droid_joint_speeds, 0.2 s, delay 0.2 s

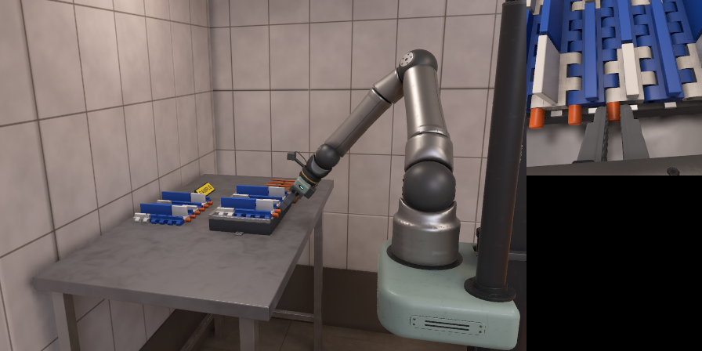R joints 92 45 49 120 24 4 -82, 445 -349 54, 64 -1 -77, -2 -100 0, 11. Torso joints 531. Base. Camera 149 1017 507, 25 -94 -24, -97 -25 -2

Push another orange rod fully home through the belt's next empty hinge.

[-0.01, 0.00, -0.01, 0.00, 0.00, 0.00, 0.00, 0.78, 0.000, 0.000, 0.000, 0.00]
